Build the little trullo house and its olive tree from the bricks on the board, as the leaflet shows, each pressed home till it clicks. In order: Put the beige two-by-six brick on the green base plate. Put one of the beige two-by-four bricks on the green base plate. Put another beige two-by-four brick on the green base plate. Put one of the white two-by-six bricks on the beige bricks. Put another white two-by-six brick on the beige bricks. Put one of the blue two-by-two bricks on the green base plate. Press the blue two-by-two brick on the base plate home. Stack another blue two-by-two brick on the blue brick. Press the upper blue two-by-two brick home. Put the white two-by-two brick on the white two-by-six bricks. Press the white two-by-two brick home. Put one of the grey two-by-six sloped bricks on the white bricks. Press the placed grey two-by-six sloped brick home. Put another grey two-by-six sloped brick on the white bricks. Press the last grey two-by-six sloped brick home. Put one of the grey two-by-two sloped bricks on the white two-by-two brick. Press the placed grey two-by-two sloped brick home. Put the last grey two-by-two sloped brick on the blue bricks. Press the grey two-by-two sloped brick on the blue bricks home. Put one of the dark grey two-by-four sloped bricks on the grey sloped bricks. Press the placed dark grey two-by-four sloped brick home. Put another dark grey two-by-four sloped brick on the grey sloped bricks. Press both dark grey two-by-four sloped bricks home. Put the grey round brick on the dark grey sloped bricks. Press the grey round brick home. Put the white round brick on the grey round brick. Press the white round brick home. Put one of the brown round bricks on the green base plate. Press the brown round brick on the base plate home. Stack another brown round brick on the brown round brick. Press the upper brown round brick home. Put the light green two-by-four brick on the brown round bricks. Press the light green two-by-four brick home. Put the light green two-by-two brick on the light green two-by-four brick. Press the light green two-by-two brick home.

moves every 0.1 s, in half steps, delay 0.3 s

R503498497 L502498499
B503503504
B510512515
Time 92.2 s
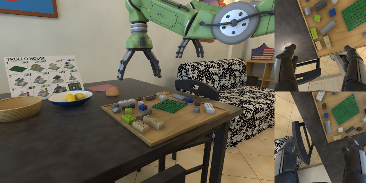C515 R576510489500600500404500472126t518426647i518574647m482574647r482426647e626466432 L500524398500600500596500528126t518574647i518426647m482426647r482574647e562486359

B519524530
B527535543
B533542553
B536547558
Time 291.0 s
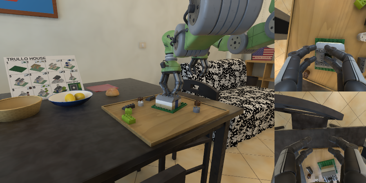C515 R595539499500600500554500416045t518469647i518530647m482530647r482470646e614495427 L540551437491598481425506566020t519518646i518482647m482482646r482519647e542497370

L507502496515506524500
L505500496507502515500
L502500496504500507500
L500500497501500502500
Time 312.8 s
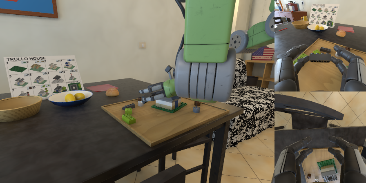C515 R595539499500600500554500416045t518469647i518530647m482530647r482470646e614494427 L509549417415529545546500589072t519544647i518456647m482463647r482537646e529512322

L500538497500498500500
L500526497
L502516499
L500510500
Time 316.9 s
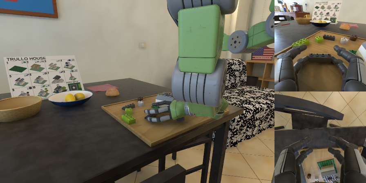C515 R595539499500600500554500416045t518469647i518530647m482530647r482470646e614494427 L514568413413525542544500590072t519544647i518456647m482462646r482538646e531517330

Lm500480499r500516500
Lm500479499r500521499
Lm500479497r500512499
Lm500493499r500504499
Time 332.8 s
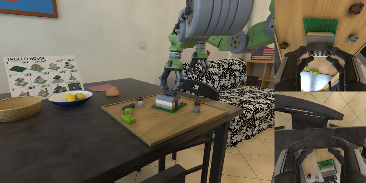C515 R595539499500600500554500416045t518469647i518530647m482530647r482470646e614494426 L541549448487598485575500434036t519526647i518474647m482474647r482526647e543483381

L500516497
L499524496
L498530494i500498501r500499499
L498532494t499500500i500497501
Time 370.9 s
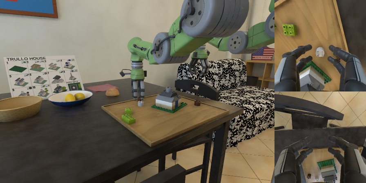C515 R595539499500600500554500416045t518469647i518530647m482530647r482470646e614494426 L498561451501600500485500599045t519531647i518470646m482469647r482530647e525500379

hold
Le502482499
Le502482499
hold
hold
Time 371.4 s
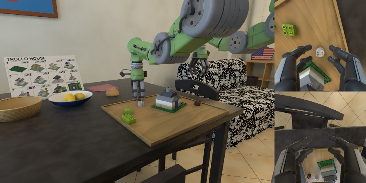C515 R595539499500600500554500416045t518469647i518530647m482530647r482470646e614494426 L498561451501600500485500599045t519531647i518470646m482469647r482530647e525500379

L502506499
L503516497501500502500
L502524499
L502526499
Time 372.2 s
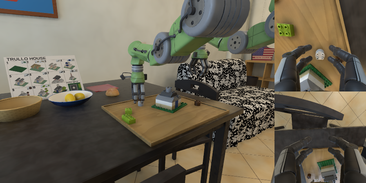C515 R595539499500600500554500416045t518469647i518530647m482530647r482470646e614494426 L498566451500600500485500599045t519531647i518470646m482469647r482530647e526500379

hold
L500502497500500500500
hold
hold
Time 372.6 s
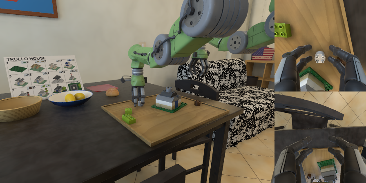C515 R595539499500600500554500416045t518469647i518530647m482530647r482470646e614494426 L499570451500600500485500599045t519531647i518470646m482469647r482530647e526501378

hold
Lt500495500i500505500m500506500r500495500
Li500510500m500510500
Lt500495500i500505500m500505500r500495500
Lt500495500i500505500m500505500r500495500
Lt500495500i500503500m500503500r500495500
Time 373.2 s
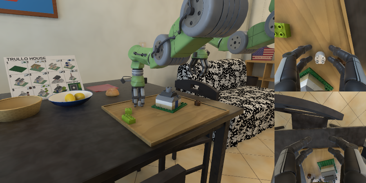C515 R595539499500600500554500416045t518469647i518530647m482530647r482470646e614494426 L499570451500600500485500599038t519527647i518473647m482474647r482527647e526502378

Lt500496499i500506499m500506499r500495499
Lt500486495i500521492m500521492r500480492
Lt500478490i500533484m500534483r500467484
Lr500467484
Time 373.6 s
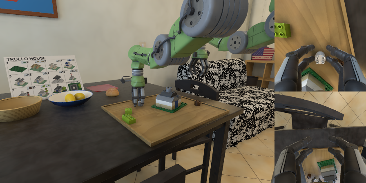C515 R595539499500600500554500416045t518469647i518530647m482530647r482470646e614494426 L499570451500600500485500599028t519522647i518478647m482478647r482523647e526502378

Lt500510504i500485506m500500501r500499501
Lm500499501
Lm500499501
Lr500497501
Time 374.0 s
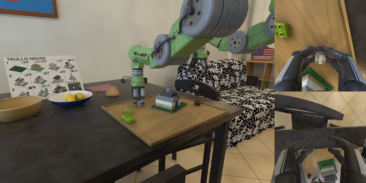C515 R595539499500600500554500416045t518469647i518530647m482530647r482470646e614494426 L499570451500600500485500599000t519509641i518498639m482480645r482521645e526502378

Lr500496500
L500494497m500502500
L500482497r500496499
L503462497500502500500m500503500r500496499
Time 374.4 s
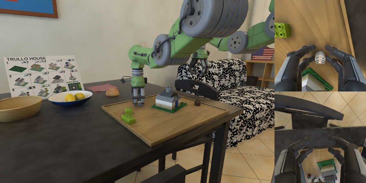C515 R595539499500600500554500416045t518469647i518530647m482530647r482470646e614494426 L499570451500600500485500599024t519520646i518480646m482478647r482522648e526502378

L507442499500506500500m500504499r500496499
L520428499500514500500r500496499
L539416497500526500500m500505498
L555416494500536500500r500495498
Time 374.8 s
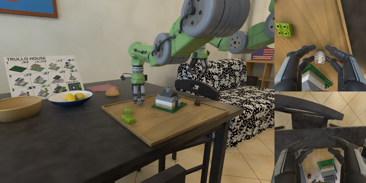C515 R595539499500600500554500416045t518469647i518530647m482530647r482470646e614494426 L499563451500600501487499599025t519520646i518480646m482477648r482522647e526500378

L565424494497544500500m500505498
L573436495497550500500m500506499
L579446495499552498500
L577458494499552498500
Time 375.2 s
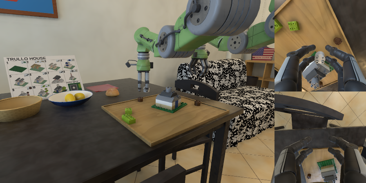C515 R595539499500600500554500416045t518469647i518530647m482530647r482470646e614494426 L507548450499600501506499600025t519520646i518480646m482478647r482521647e529496376

L575470493497552500500m500507498
L567482494499546498500r500494498
L557492494499538498500
L543504496500530500500m500507498
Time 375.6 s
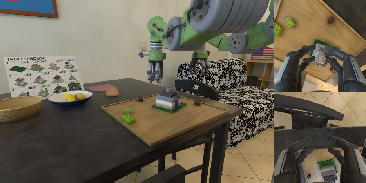C515 R595539499500600500554500416045t518469647i518530647m482530647r482470646e614494427 L525537449499600500547500588025t519520646i518480646m482478647r482522647e535489374

L527518496500520500500
L513522497r500493498
L505518496
L500510497m500508498
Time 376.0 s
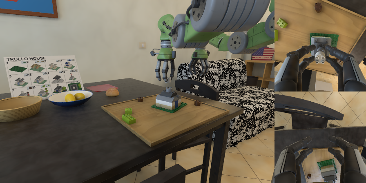C515 R595539499500600500554500416045t518469647i518530647m482530647r482470646e614494427 L535537449499600500564500576025t519520646i518480646m482478647r482522647e538488373

L499508498r500492498
L499506498
hold
L500500497
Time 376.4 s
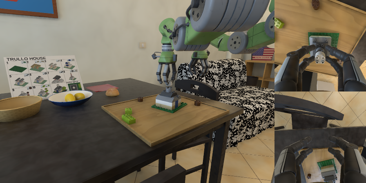C515 R595539499500600500554500416045t518469647i518530647m482530647r482470646e614494427 L536541449500600500566500575025t519520646i518480646m482478647r482522647e538490372

L500500497m500509497
L500500497500502500500r500491497
hold
hold
L500502497
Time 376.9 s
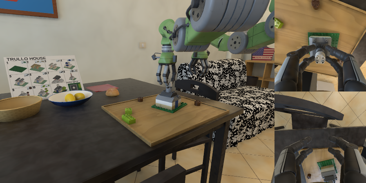C515 R595539499500600500554500416045t518469647i518530647m482530647r482470646e614494426 L536542449500600500566500575025t519520646i518480646m482479647r482522647e538491372

L502508496498502501500
L501508494m500509497r500490497
L500504497
L499502498m500510497
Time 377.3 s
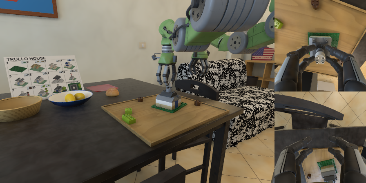C515 R595539499500600500554500416045t518469647i518530647m482530647r482470646e614494427 L536542448499600499567501574025t519520646i518480646m482479647r482522647e538491372

L499504498
hold
L500502497r500489497
hold
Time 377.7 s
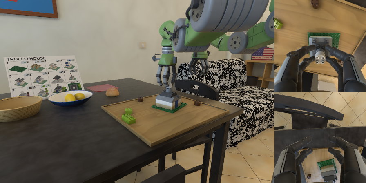C515 R595539499500600500554500416045t518469647i518530647m482530647r482470646e614494426 L536544448499600499567501574025t519520646i518480646m482479647r482522647e538491372

hold
hold
Lt500506500i500494500m500504498r500496498
Lt500509500i500491500m500499498r500500498
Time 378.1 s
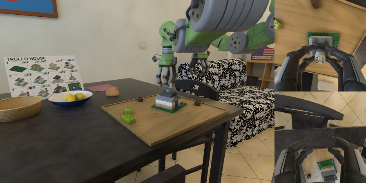C515 R595539499500600500554500416045t518469647i518530647m482530647r482470646e614494427 L536544448499600499567501574025t519520646i518480646m482479647r482521647e538492372

Lm500498498r500502498
Lm500497499r500503499
Lm500496500r500503500
Lm500495501r500504501
L500496497m500495501r500505501
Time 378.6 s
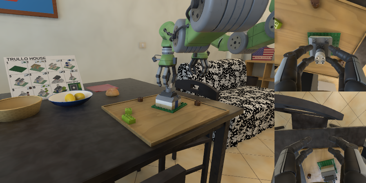C515 R595539499500600500554500416045t518469647i518530647m482530647r482470646e614494427 L536544448499600499567501574041t519529646i518472646m482477645r482523645e538492372

Lr500504501
Lm500498501r500503501
L499498498
L499492498
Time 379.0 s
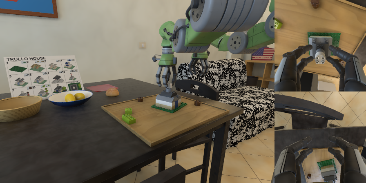C515 R595539499500600500554500416045t518469647i518530647m482530647r482470646e614494426 L536544448499600499567501574043t519529646i518471646m482472646r482527646e538492372

L500484497
L500476497
L500472497
L497478497502498499500
L497488497
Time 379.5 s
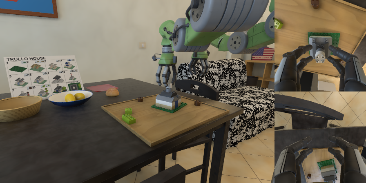C515 R595539499500600500554500416045t518469647i518530647m482530647r482470646e614494427 L536542448499600499567501574043t519529646i518471646m482470647r482530647e538490372

L499496498
L500498500502500499500
hold
L500500497
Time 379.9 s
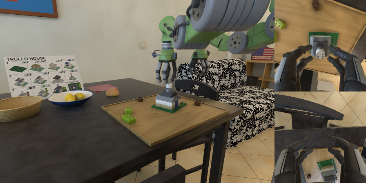C515 R595539499500600500554500416045t518469647i518530647m482530647r482470646e614494427 L535538448500600500566500575043t519529646i518471646m482470647r482530647e538489372

hold
hold
hold
Lt500482501i500510502m500511501r500489501
Li500509502m500509502r500491502
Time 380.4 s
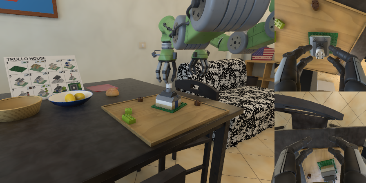C515 R595539499500600500554500416045t518469647i518530647m482530647r482470646e614494427 L536538449500600500566500575043t519529646i518471646m482470647r482530647e538489372

Lt500481500i500510502m500510502r500490502
Li500513499m500512500r500488500
Li500513498m500513498r500487498
Lm500511498r500489498
Li500506499
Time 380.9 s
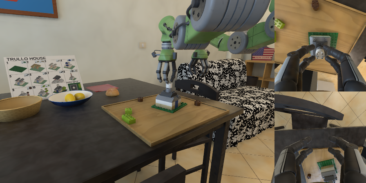C515 R595539499500600500554500416045t518469647i518530647m482530647r482470646e614494427 L536538449500600501566500575018t519512647i518479648m482479648r482521648e538489372

hold
hold
L497502497
L497506497500498500500
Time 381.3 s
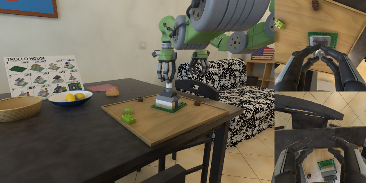C515 R595539499500600500554500416045t518469647i518530647m482530647r482470646e614494427 L536538449500600501566500575001t519508647i518491647m482491647r482509647e538489372

L500510497
L500512497500500500500
L499520496
L498528494m500499501
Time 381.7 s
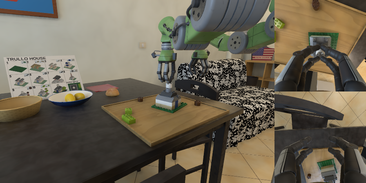C515 R595539499500600500554500416045t518469647i518530647m482530647r482470646e614494427 L535539449500600500566500575000t519508647i518492647m482492646r482508647e538490372

L499530493m500498502r500502501
L500536490m500496503r500503503
Lm500494504
Lm500493505r500503504
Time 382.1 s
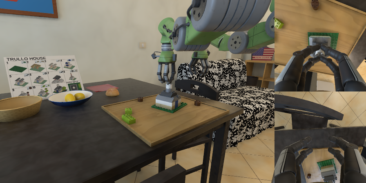C515 R595538499500600500554500416045t518469647i518530647m482530647r482470646e614494427 L536540449501600501566499575000t519508647i518492647m482494645r482506645e538490372

L497526490
L497518490
L496508493
L498498494
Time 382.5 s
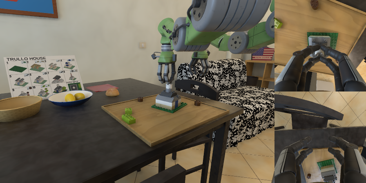C515 R595539499500600500554500416045t518469647i518530647m482530647r482470646e614495427 L536540449502600501566498575000t519508647i518492647m482495646r482506645e538491373

L499484496m500497500r500502501
L499470496m500495499r500502500
L499462496m500499498r500500499
L500468497m500500499
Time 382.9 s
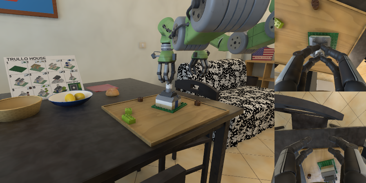C515 R595539499500600500554500416045t518469647i518530647m482530647r482470646e614495427 L535539449501600500566499575000t519508647i518492647m482492648r482508647e538490373

L500476497m500502500
L502484499
hold
L499498498
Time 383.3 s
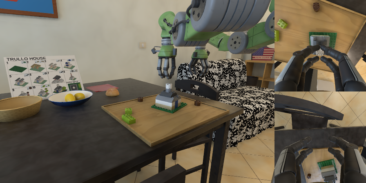C515 R595539499500600500554500416045t518469647i518530647m482530647r482470646e614494426 L535532449500600500566499575000t519508647i518492647m482491646r482508647e538486373

hold
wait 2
R481502492502500499500 L499488498t500506500i500495500m500495500r500505500
R457508486502498496500 L496478501500498500500t500511500i500489500m500489500r500511500
R434512474503496495500 L482472507500490500500t500516500i500484500m500484500r500516500
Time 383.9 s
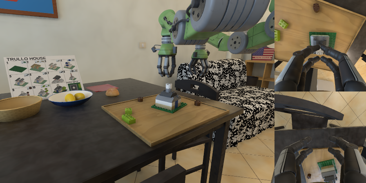C515 R595539499500600500554500416045t518469647i518530647m482530647r482470646e614494426 L535531449500600500566500575000t519508647i518492647m482492647r482508647e538486373

R422512458505492493500 L465476508500482500500t500517500i500481500m500481500r500518500
R421514435508490491500 L445482499500474500500t500513500r500514500
R430514418510490490500 L431492482500466500500
R458516398510490487500 L419502468500462500500
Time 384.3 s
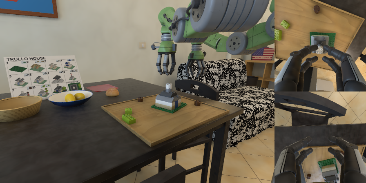C515 R587540497502600501555500417045t518469647i518530647m482530647r482470646e611496425 L534528450500600500564500577018t519518647i518484647m482484646r482517647e537484374

R487518386508490488500 L417508459500460500500e476520481
R516524384510490490500 L417512452501458502500
R534532390508490491500 L416516448500458503500
R540540410504492492500 L415516443498458501500
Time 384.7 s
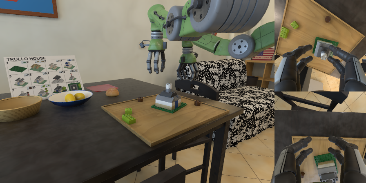C515 R574544481511599508561500421045t518469647i518530647m482530647r482470646e610500414 L520526447501600500545500589045t519530647i518470647m482470647r482530647e533483374

R539548437502494493500 L415520440498460501500
R525546464 L414520439498460501500
R512538483 L414520436498458501500
R503524495 L415520438500458500500
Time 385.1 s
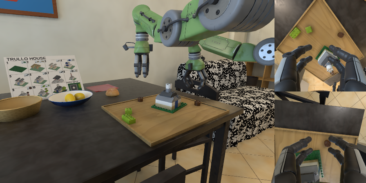C515 R579550459516597516567501425045t518469647i518530647m482530647r482470646e622504396 L502529437501600500515500599045t519531647i518470647m482470647r482530647e529488368

R502516499 L417520439500460500500
R502510499 L416518442498460501500
R503506497 L419516445498460501500
R502504499 L428512450500464503500
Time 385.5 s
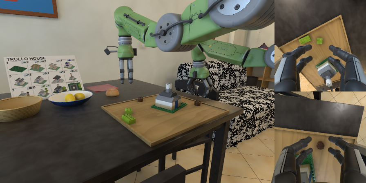C515 R582558454518597516568500426045t518469647i518530647m482530647r482470646e627507392 L483534424501600501485500599045t519531647i518470647m482470647r482530647e525491362

L438510455500470503500
L449508467498476501500
L460504473498480501500
L473502483500486503500
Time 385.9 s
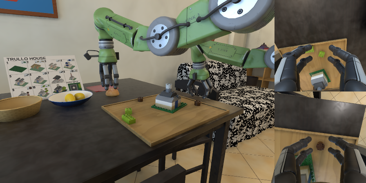C515 R582560454518597516568500426045t518469647i518530647m482530647r482470646e627508392 L466537413501600501458500591045t519531647i518470647m482470647r482530647e520493361

L484500490500492503500
L493500495
hold
L502498499500500500500
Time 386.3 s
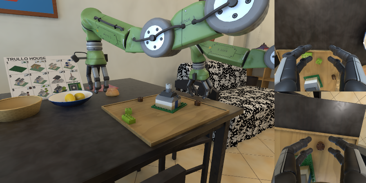C515 R582560454518597516568500426045t518469647i518530647m482530647r482470646e627508392 L457539407500600500444500583045t519531647i518470647m482470647r482530647e516494361

hold
hold
hold
L503498500
R503500500
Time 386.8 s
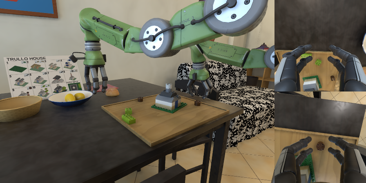C515 R582560454518597516568500426045t518469647i518530647m482530647r482470646e627508392 L456539406500600500443500582045t519531647i518470647m482470647r482530647e515494361

hold
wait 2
R502508499
R503518497
R503526497
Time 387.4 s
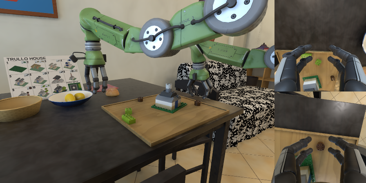C515 R582560454518597516568500426045t518469647i518530647m482530647r482470646e627508392 L456539407500600500443500582045t519531647i518470647m482470647r482530647e515494361

R502528499
R500526500
R500520500
R502514499
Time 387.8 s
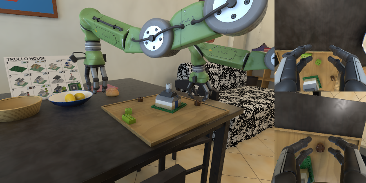C515 R582565454518597516568500426045t518469647i518530647m482530647r482470646e627510391 L456539407500600500443500582045t519531647i518470647m482470647r482530647e515494361

R502510499
R502506499
R502502499
R502500499
